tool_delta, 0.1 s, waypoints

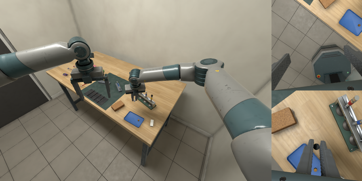R -9 605 570, -4 97 25, 99 0 16, 15. L -213 419 414, 0 100 0, 99 0 16, 128. Camera 741, 0 67 74, 100 0 0

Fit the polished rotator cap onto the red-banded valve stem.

R589550484500500500485 L501500500
